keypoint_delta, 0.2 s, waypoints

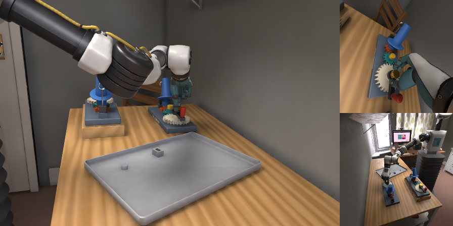R 37 271 969, 4 100 0, 9 0 100, 32, tips 15 24 125, 24 70 126, 6 71 125, -10 40 65, -22 40 58. Base. Camera 354, 1 29 96, 100 -4 0

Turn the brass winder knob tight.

R503500498515500504483500502t500500500i500501500m500500500r500500500l500500500 B500500500
